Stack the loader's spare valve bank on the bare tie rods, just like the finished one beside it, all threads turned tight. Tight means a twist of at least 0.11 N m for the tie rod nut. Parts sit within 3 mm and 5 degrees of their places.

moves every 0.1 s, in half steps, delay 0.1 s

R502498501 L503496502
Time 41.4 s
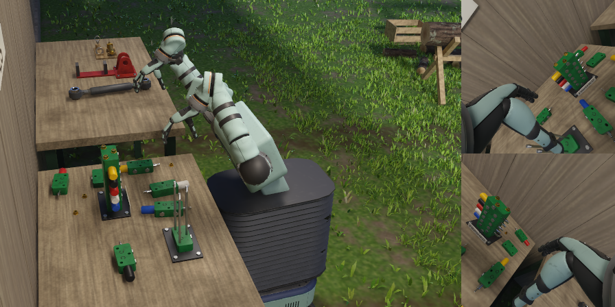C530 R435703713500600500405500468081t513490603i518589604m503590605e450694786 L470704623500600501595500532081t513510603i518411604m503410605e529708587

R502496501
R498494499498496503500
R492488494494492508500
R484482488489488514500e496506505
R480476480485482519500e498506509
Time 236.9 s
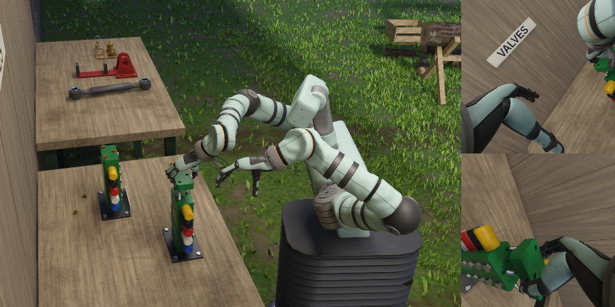C530 R474722594486588545404500470051t513507605i521570605m505570605e522685654 L514687532467594498594533504081t513511603i520412605m505410605e612686508

E533477
E566453
E596431
E613418
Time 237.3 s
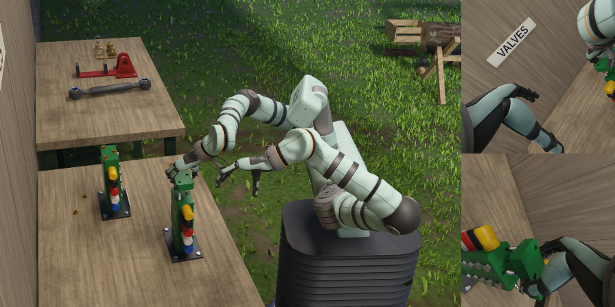C530 R474722594486588545404500470051t513507605i521570605m505571605e522685654 L514687532467594498594533504081t513511603i520412605m505410605e612686508

E612419
E592434
E557459
hold
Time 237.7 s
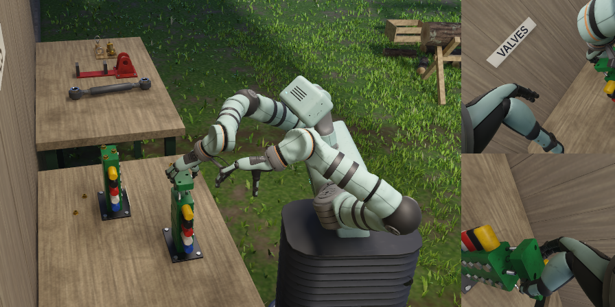C530 R474722594486588545404500470051t513507605i521570605m505571605e522685654 L514687532467594498594533504081t513511603i520412605m505410605e612686508

hold
hold
hold
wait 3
R504496501
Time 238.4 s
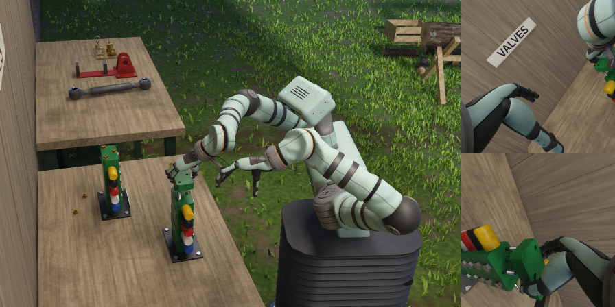C530 R474722594486588545404500470051t513507605i521570605m505571605e522685654 L514687532467594498594533504081t513511603i520412605m505410605e612686508

R504502501
R503504503
R503504503499498502500
R504502501
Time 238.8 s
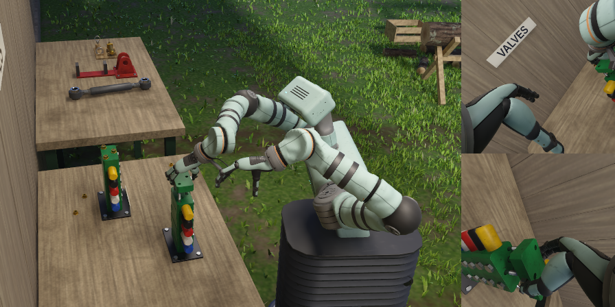C530 R474724594486588545405500470051t513507605i521570605m505571605e522686654 L514687532467594498594533504081t513511603i520412605m505410605e612686508

R504502501
R504504501
R504504501
R504504501
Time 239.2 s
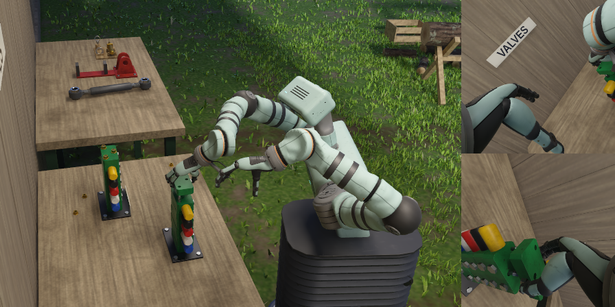C530 R474726594485588544405499470051t513507605i521570605m505571605e521687655 L514687532467594498594533504081t513511603i520412605m505410605e612686508

R505504504
R505502504
R504502501
R504504501
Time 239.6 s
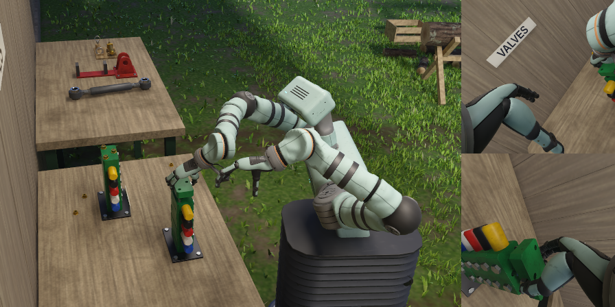C530 R474729594485588544405499470051t513507605i521570605m505571605e520688655 L514687532467594498594533504081t513511603i520412605m505410605e612686508

R504504501
R504502501
R504502501
R503504503
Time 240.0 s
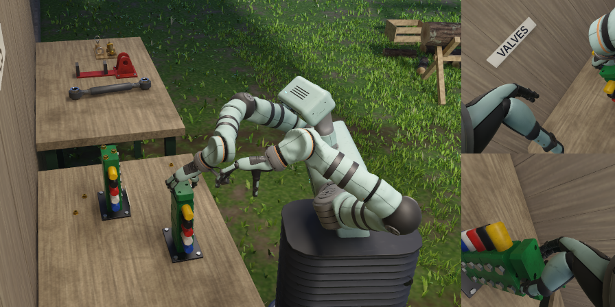C530 R474731594485588544405499470051t513507605i521570605m505571605e520689655 L514687532467594498594533504081t513511603i520412605m505410605e612686508

R503504503
R504502501
R506502502
R506502502
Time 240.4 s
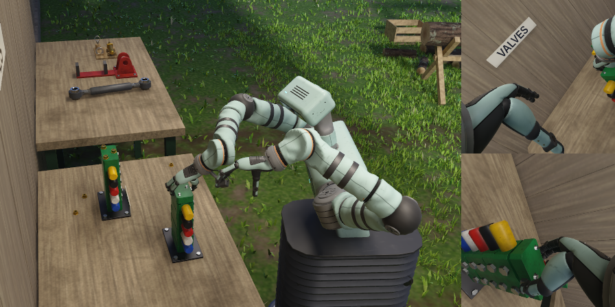C530 R474734594485588544405499470051t513507605i521570605m505571605e519690655 L514687532467594498594533504081t513511603i520412605m505410605e612686508

R504498501
hold
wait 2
E493501
E472503
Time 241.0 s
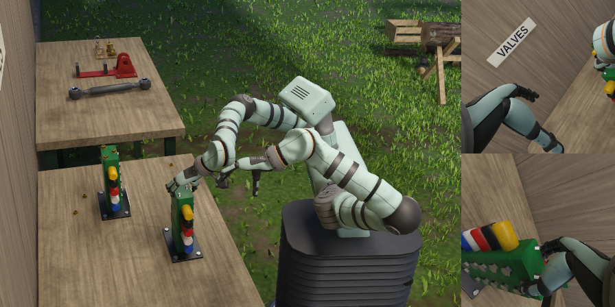C530 R474734594485588544405499470051t512507605i520570605m505571605e519690655 L514687532467594498594533504081t513511603i520412605m505410605e612686508

E440508
E407512
E379516
E364518
